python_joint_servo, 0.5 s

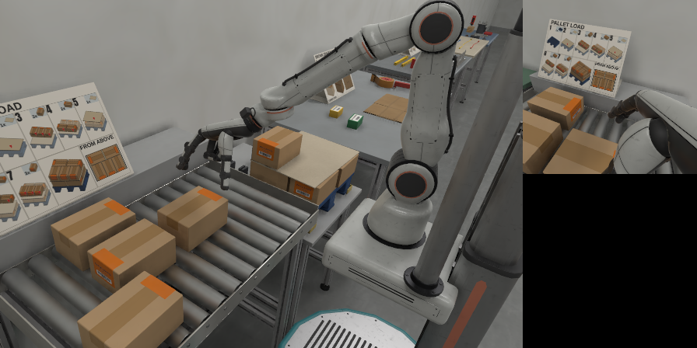R joints -12 2 131 -101 -16 136, 568 218 240, 1 46 -89, 100 1 2, 136, tips 21 -12 176, 34 144 178, 9 145 178, -14 57 94, -31 55 84. Torso joints 505. Base. Camera -65 935 816, 45 -73 -51, -82 -56 9
arm.servo_j([-0.214, 0.028, 2.281, -1.761, -0.277, 2.368])
arm.gripper.move(0.136)
arm.move_thumb(0.021, -0.012, 0.176)
arm.move_index(0.034, 0.144, 0.178)
arm.move_middle(0.009, 0.145, 0.178)
arm.move_ring(-0.014, 0.057, 0.094)
arm.move_little(-0.031, 0.055, 0.084)
torso.move(0.505)
base.move(0.000, 0.000, 0.000)

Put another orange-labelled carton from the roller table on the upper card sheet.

arm.servo_j([-0.296, 0.120, 2.275, -1.327, -0.233, 1.973])
arm.move_little(-0.030, 0.055, 0.084)
